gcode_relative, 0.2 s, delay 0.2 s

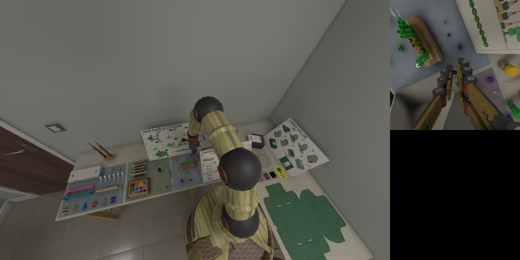R 551 -1 118, 0 -1 -100, 87 -49 0, 7. Base. Camera 51 167 1111, 58 -21 -79, -33 -94 0

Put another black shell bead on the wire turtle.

G91 G1 X-15.5 Y21.8 Z-1.0 A-0.1 B-0.2 C6.6 S4.4
